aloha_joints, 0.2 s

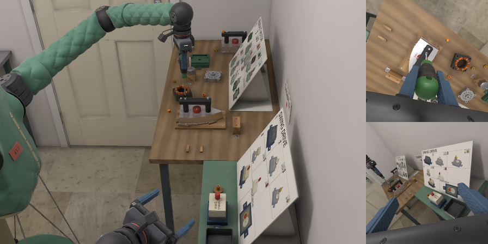R joints 29 56 13 110 -74 70 -8, 709 -487 317, 61 76 -22, 71 -65 -27, 110. L joints 108 52 -86 98 -75 107 -117, 758 305 285, -3 0 -100, -23 97 1, 31. Torso joints 505. Base. Camera 756 -1247 1151, -1 80 -60, 100 -3 -5
[1.884, 0.902, -1.496, 1.718, -1.306, 1.870, -2.043, 0.29, 0.509, 0.981, 0.226, 1.919, -1.289, 1.227, -0.142, 1.00, 0.505, 0.000, 0.000, 0.000]

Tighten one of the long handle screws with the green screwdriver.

[1.865, 0.905, -1.477, 1.719, -1.311, 1.867, -2.206, 0.20, 0.511, 0.981, 0.225, 1.919, -1.289, 1.227, -0.142, 1.00, 0.505, 0.000, 0.000, 0.000]
